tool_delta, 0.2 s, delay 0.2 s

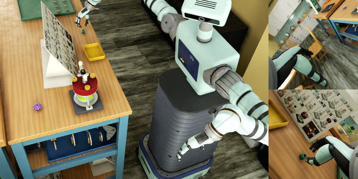R -235 1126 1588, 0 100 0, -88 0 -48, 26, tips 12 20 104, 20 58 105, 5 59 105. L 277 939 586, 0 100 0, 92 0 39, 81, tips 13 10 103, 18 -89 104, 3 -90 105. Base. Camera 1188, 6 73 68, 100 -8 0

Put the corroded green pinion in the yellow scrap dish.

R503501521500500500499t500500500i500500500m500500500 L500500500
